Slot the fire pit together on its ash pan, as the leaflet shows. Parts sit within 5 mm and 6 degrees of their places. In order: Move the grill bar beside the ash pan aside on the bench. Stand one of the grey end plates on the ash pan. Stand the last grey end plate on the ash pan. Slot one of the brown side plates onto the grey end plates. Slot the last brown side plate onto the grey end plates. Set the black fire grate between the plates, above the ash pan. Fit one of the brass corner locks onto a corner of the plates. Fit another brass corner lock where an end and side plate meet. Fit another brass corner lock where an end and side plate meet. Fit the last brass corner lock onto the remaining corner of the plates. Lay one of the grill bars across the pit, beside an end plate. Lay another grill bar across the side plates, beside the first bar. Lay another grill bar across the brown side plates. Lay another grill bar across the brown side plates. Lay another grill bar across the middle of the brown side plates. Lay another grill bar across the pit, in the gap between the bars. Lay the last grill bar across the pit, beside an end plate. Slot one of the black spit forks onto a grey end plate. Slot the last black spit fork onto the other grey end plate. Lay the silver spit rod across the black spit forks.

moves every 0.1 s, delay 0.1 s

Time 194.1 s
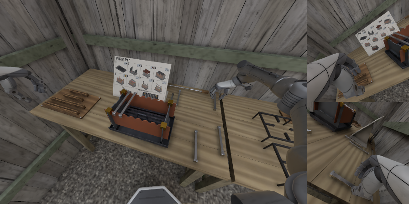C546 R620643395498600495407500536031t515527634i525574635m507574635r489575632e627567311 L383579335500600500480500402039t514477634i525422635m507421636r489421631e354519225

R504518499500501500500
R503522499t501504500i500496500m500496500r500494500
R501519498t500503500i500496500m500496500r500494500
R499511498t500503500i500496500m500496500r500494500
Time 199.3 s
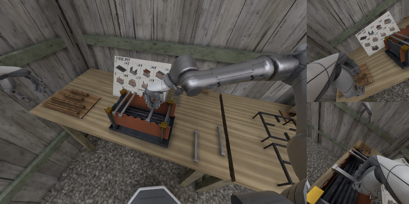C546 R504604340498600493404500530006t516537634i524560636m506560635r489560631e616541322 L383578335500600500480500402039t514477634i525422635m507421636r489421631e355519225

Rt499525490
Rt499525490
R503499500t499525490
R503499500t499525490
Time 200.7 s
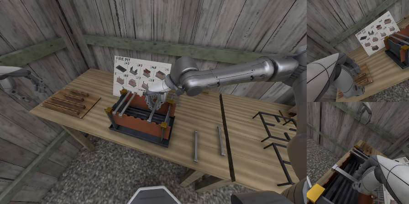C546 R505606340497599490404500529006t516537634i524560636m506560635r489560631e617543321 L383578335500600500480500402039t514477634i525422635m507421636r489421631e355519225

R501507499t498525490
R501503499t497524490
Rt497524490
Rt497524490
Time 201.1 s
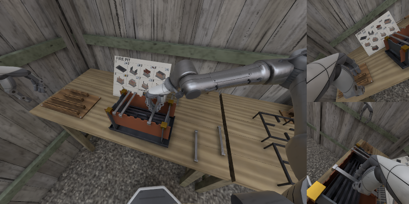C546 R505609340497599490404500528006t516537634i524560636m506560635r489560630e616545322 L383578335500600500480500402039t514477634i525422635m507421636r489421631e355519225

Rt497524491
R501500499t498514496i499491497m500496499r500499500
Rt500501500i500499500m500499500r500499500
Rt500500499i500501500m500501500r500501500
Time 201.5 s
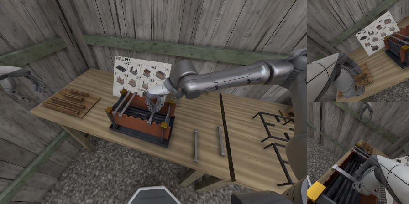C546 R505609340497600490404500528007t516537634i525560636m506560635r489560630e616545322 L383578335500600500480500402039t514477634i525422635m507421636r489421631e355519225

Rt500500499r500502500
Ri500501500m500502500r500502500
Rt500499500i500501500r500502500
Rt499496500i499505500m500505500r500505500
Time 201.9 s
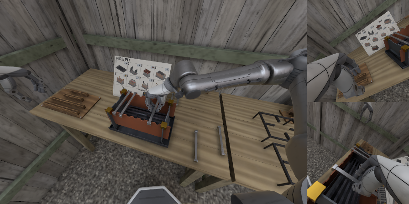C546 R505609340498599490404500528011t516535634i525562636m506562635r489562630e616545322 L383578335500600500480500402039t514477634i525422635m507421636r489421631e355519225

Rt499493500i499511499m500508500r500509500
Rt499491500i500512499m500511500r500511501
Rt499495500i501508500r500508501
hold
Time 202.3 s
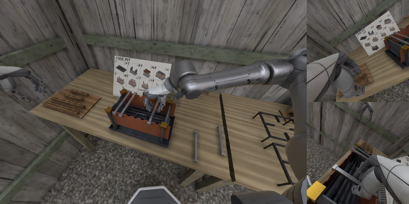C546 R505609340498599490404500528029t515527634i524573635m506572635r489572631e616545322 L383578335500600500480500402039t514477634i525422635m507421636r489421631e355519225

Rr500502500
Rt500501500m500501500
hold
R502494498
R502484498
R501472499
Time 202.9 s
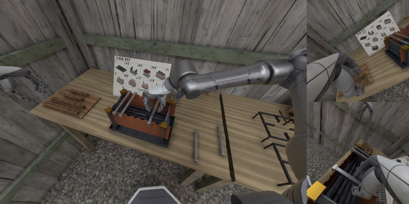C546 R505609340498599490404500528032t515527634i525575636m506575635r489575631e617545321 L383578335500600500480500402039t514477634i525422635m507421636r489421631e355519225

R501462500
R504456504
R511457513
R519469523
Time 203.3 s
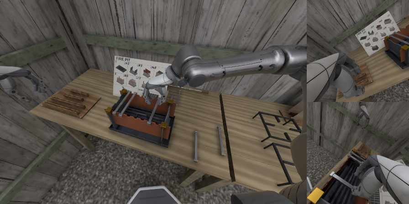C546 R506594341497600491404500528032t515527634i525575636m506575635r489575631e617535320 L383578335500600500480500402039t514477634i525422635m507421636r489421631e355519225

R526490533
R529509538501501500500e507506496
R530519539
R529521538
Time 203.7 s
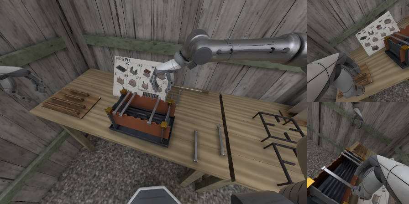C546 R515588354497600491404500529032t515527634i525575636m506575635r489575631e621532316 L383578335500600500480500402039t514477634i525422635m507421636r489421631e355519225

R528522536501500499500
R528522536502500499500
R528521537502501499500
R529521537
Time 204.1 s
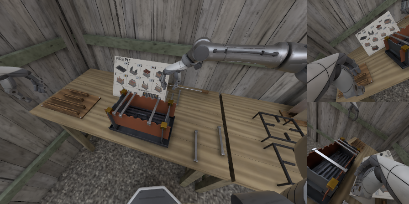C546 R527598371498600492404500529032t515527634i525575636m506575635r489575631e622539316 L383579335500600500480500402039t514477634i525422635m507421636r489421631e355519225

R529522537e494514506
R528522537502501500500
R528521537
R527523536502500499500
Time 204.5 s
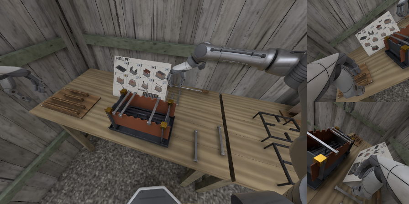C546 R539607387498600493405500530032t515527634i525575636m506575635r489575631e620545318 L383578335500600500480500402039t514477634i525422635m507421636r489421631e355519225

R526527534
R523533530
R518539524e481526511
R513544516501501499500e482525509
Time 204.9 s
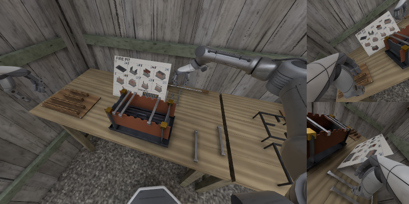C546 R550619402498600494405500530032t515527634i525575636m506575635r489575631e615555323 L383578335500600500480500402039t514477634i525422635m507421636r489421631e355519224

R507543508e486524505
R503538502e489522502
R501530499e490519503
R501518499e492512503
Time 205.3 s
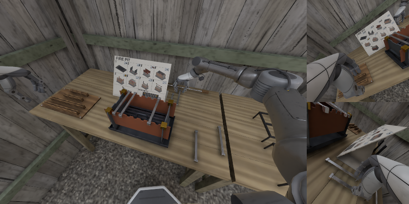C546 R554638406499600494405501530032t515527634i525575636m506575635r489575631e609565325 L383578335500600500480500402039t514477634i525422635m507421636r489421631e355519224

R500508498501500500500
R500501499
hold
hold
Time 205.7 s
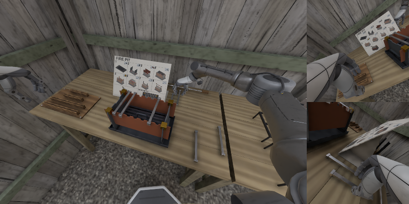C546 R554643407499600495405500530032t515527634i525575636m506575635r489575631e608568326 L383578335500600500480500402039t514477634i525422635m507421636r489421631e355519224

hold
hold
R500498498
hold
R500498499
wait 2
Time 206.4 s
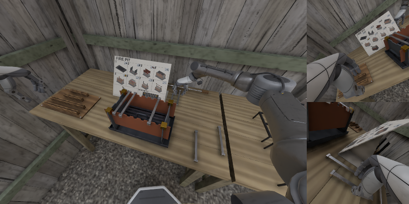C546 R554643407499600495405500530032t515527634i525575636m506575635r489575631e608568326 L383578335500600500480500402039t514477634i525422635m507421636r489421631e355519224

R502509499t500501500i500498500m500499500r500499500
R502519500t501504500i500494500m500496500r500495500
R502523500m500495500
R501520499t501504500i500494500m500495500r500495500
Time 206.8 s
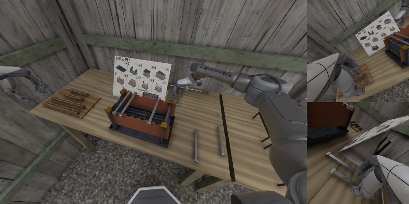C546 R554647407499600495405500530028t515528634i525572636m506573635r489574631e607571326 L383578335500600500480500402039t514477634i525422635m507421636r489421631e355519225

R501511499t501503500i500494500m500495500r500495500
Rt500503500i500494499m500495500r500495500
Rt500503500i500494499m500496500r500495500
Rt501503501i500494500m500496501r500495500
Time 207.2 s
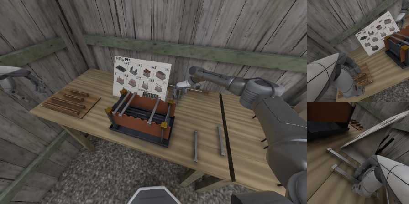C546 R554652407498600495405500530017t516533634i525565636m506567635r489567631e605574326 L383578335500600500480500402039t514477634i525422635m507421636r489421631e355519225

Rt501504500m500496500r500495500
Rt501505500i500501500m500496500r500495500
Rt501507500m500495500r500495500
Rt500502499m500496500r500499500
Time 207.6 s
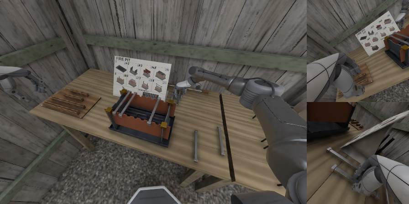C546 R554652408499600495405500530010t516535635i525561636m506562635r489561632e605574326 L383578335500600500480500402039t514477634i525422635m507421636r489421631e355519225

Rt501507498i499496499m500499499r500498499
Rt502516494i498490497m500497498r500497499
Rt503526490i498486495m500495497r500496499
Rt503527490i498487495m500494497r500496498
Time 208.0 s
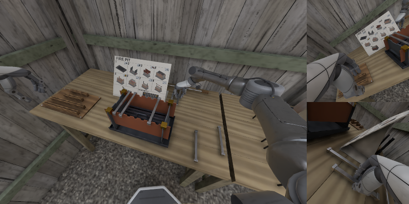C546 R554652408499600495405500530008t516536634i525560635m506560635r489559632e605574326 L383578335500600500480500402039t514477634i525422635m507421636r489421631e355519225

Rt503526490i498487495r500496498
Rt503526490
R500499498t502526490
R500490498t502526490
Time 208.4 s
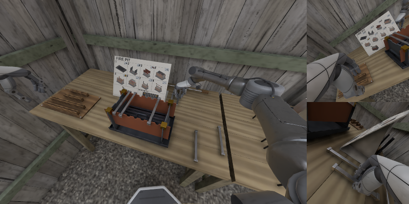C546 R554652407499600495405500530007t516537634i525560635m506560635r489559631e605574326 L383578335500600500480500402039t514477634i525422635m507421636r489421631e355519225

R501477498t502526490
R501462499t502525490i497486494e507478501
R501451499t502525490e508472500
R500445498t502525490e506471502
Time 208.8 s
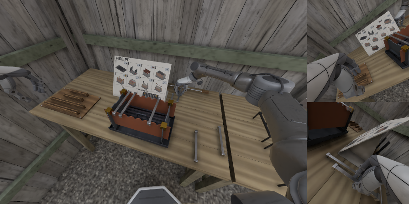C546 R554641407499600495405500530006t516537634i524560635m506560635r489559631e608569325 L383578335500600500480500402039t514477634i525422635m507421636r489421631e355519224

R499445497t502525490e505471501
R496445494t502525490
R491448489t502525490
R483454480t502525490
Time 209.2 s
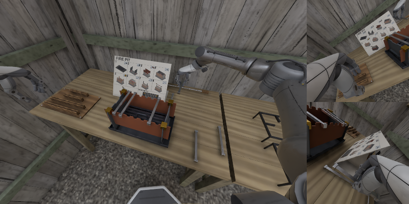C546 R553618405499600495405500531006t516537634i524560635m506560635r489559631e612556324 L383578335500600500480500402039t514477634i525422635m507421636r489421631e355519224

R476462471499499500500t502525490
R470473464t502525490r500497499e508480493
R467481461t502525490e506484495
R466485460499499501500t502525490i498485494e504487496
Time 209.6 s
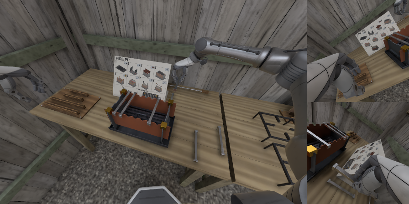C546 R541604393499600495405501530006t516537634i524560635m506560635r489559631e617546321 L383578335500600500480500402039t514477634i525422635m507421636r489421631e355519224

R466486460t502525491e501488498
R465486460t501525491e499488499
R465487459499499500500t501525491e496488501
R465486459t501525490e493488503
